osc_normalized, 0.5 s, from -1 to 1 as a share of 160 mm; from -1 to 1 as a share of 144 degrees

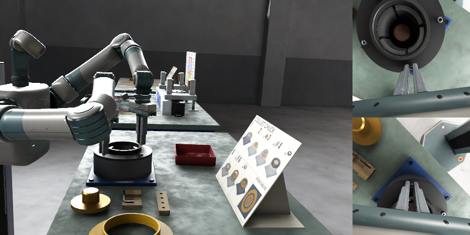R 414 -89 119, 0 0 -100, -71 70 0, 11. L 530 77 119, 0 -1 -100, -74 67 0, 11. Base. Camera 756 -1365 520, -6 98 -20, 100 7 5

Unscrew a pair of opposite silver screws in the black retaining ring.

[-0.001, -0.001, 0.002, -0.001, -0.003, 0.186, 1.00, 0.000, 0.000, 0.002, 0.000, 0.002, 0.185, 1.00, 0.000, 0.000, 0.000]
